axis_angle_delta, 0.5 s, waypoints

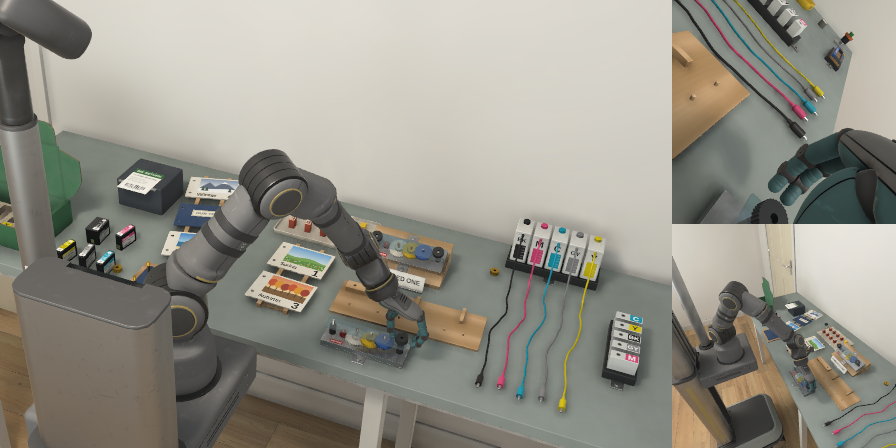R 353 -333 53, 0 0 -100, -4 -100 0, 30, tips 13 18 104, 20 60 105, 5 61 105. Base. Camera -894 -551 1166, 79 24 -56, 33 -94 7

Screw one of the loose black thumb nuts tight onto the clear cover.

position: 0.0 0.2 -0.1; rotation: 0.01 0.00 1.00 66.1; gripper: 2.9; thumb: 0.0 0.0 0.0; index: 0.0 0.0 0.0; middle: 0.0 0.0 -0.1
base: 0.0 0.0 0.0
